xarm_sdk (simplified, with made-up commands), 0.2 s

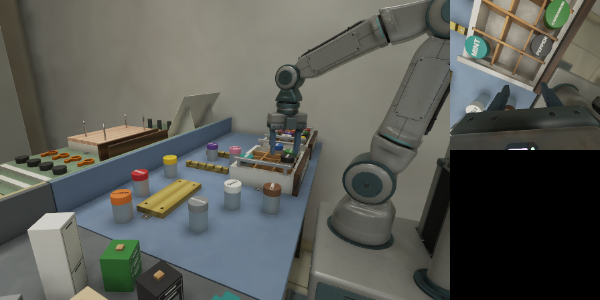R 296 -60 140, -1 -1 -100, -87 -49 1, 65. Base. Camera 181 673 363, 38 -87 -30, -91 -41 2
arm.set_servo_cartesian([296.4, -59.9, 140.2, 179.3, -0.4, -60.6])
arm.set_gripper_position(506)
base.move(0.0, 0.0, 0.0)

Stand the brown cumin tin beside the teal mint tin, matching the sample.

arm.set_servo_cartesian([296.3, -7.9, 140.2, 179.8, 0.0, -60.1])
arm.set_gripper_position(544)
base.move(-0.1, 0.0, 0.0)
